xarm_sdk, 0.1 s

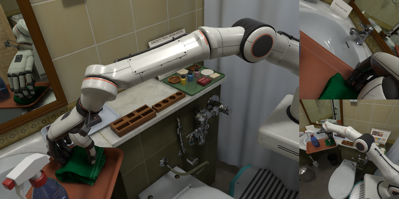R 522 719 49, 1 0 -100, 81 59 1, 70, tips 21 21 177, 30 112 178, 5 113 177, -18 113 173, -39 116 155. Base. Camera -34 878 577, 63 -55 -55, -71 -69 -12
arm.set_servo_cartesian([522.3, 719.4, 49.3, 179.7, 0.2, 126.1])
arm.set_gripper_position(439)
arm.move_thumb(21.5, 20.8, 176.9)
arm.move_index(29.8, 112.3, 178.1)
arm.move_middle(5.4, 112.7, 177.4)
arm.move_ring(-17.8, 112.7, 173.0)
arm.move_little(-39.5, 115.9, 155.1)
base.move(0.0, 0.0, 0.0)

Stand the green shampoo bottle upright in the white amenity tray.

arm.set_servo_cartesian([523.2, 718.8, 55.1, 180.2, -0.1, 125.6])
arm.set_gripper_position(443)
arm.move_thumb(21.3, 20.0, 176.5)
arm.move_index(29.9, 112.7, 177.9)
arm.move_middle(5.3, 112.9, 177.4)
arm.move_ring(-17.8, 112.9, 173.1)
arm.move_little(-39.4, 116.0, 155.1)
base.move(-0.2, 0.0, 0.0)
